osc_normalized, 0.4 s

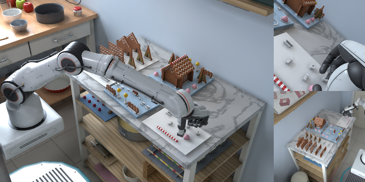R 523 -560 50, 5 1 -100, 98 21 5, 18, tips 25 39 155, 24 94 157, 9 61 105, -14 57 94, -30 55 85. Base. Camera -324 -1167 1031, 54 59 -61, 74 -67 1

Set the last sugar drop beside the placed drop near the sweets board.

[-0.042, -0.075, -0.050, 0.001, 0.000, 0.021, 0.74, 0.000, 0.000, 0.000, 0.000, 0.000, 0.000, 0.000, 0.000, 0.000, 0.000, 0.000, 0.000, 0.000, 0.000, 0.000, 0.000, 0.000, 0.000]
